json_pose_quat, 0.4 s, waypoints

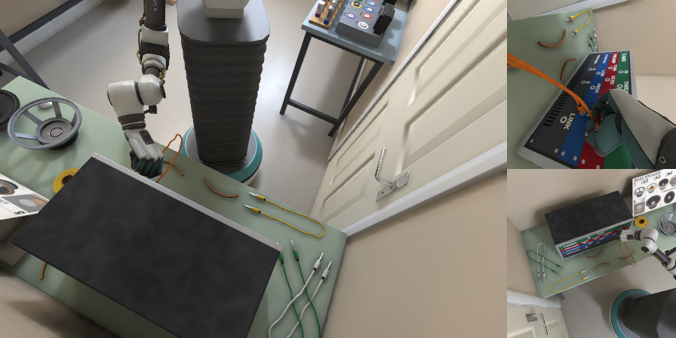R 549 -295 957, 55 -43 -72, 61 79 0, 0, tips 19 38 105, 20 54 106, 7 45 63, -10 42 57, -22 42 52. Base. Camera 892 -109 1632, -44 18 -88, 17 98 12
{"arm": {"position": [0.549, -0.295, 0.957], "rotation": [0.353, 0.301, 0.877, -0.122], "gripper": 0.000, "thumb": [0.019, 0.038, 0.105], "index": [0.020, 0.054, 0.106], "middle": [0.007, 0.045, 0.063], "ring": [-0.010, 0.042, 0.057], "little": [-0.022, 0.042, 0.052]}, "base": [0.000, 0.000, 0.000]}

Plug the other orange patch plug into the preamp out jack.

{"arm": {"position": [0.547, -0.294, 0.957], "rotation": [0.351, 0.302, 0.878, -0.123], "gripper": 0.004, "thumb": [0.018, 0.030, 0.107], "index": [0.018, 0.063, 0.107], "middle": [0.007, 0.044, 0.071], "ring": [-0.010, 0.041, 0.063], "little": [-0.021, 0.040, 0.056]}, "base": [0.000, 0.000, 0.001]}
